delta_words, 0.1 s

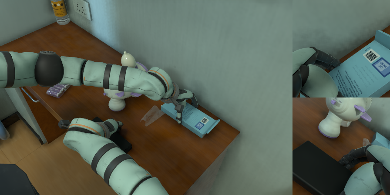R -128 663 451, -20 96 18, 66 0 75, 60, tips 13 4 104, 20 77 105, 6 76 105. L 129 660 538, 19 97 -18, -69 0 -73, 69, tips 13 2 105, 18 -81 107, 3 -79 105. Base. Camera 678, -1 73 68, 100 1 0

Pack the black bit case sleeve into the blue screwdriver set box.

R right 2 up 16 close 15t501514499i500495500m500492499 L right 1 up 5 near 1 close 15t500488501i500504501m500508500 B500500500
